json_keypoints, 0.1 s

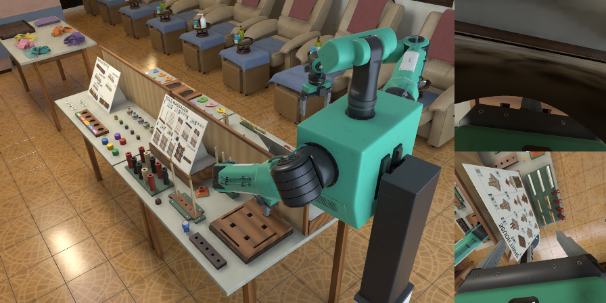R 452 -363 1319, 1 0 -100, -30 -95 0, 110. L 496 -99 871, -1 0 -100, -99 12 1, 0. Base. Camera -422 905 2166, 62 -54 -57, -69 -72 -7
{"right": {"points": [451.6, -362.4, 1439.2, 471.7, -300.9, 1319.0, 432.7, -424.9, 1319.3]}, "left": {"points": [496.4, -99.4, 990.5, 485.7, -98.3, 870.6, 505.6, -100.7, 870.5]}, "base": [0.0, 0.0, 0.000]}

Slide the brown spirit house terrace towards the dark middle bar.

{"right": {"points": [451.6, -362.0, 1439.3, 471.7, -300.5, 1319.1, 432.7, -424.5, 1319.4]}, "left": {"points": [496.2, -96.7, 979.7, 485.6, -95.7, 859.8, 505.9, -98.1, 859.7]}, "base": [-0.1, 0.0, 0.000]}
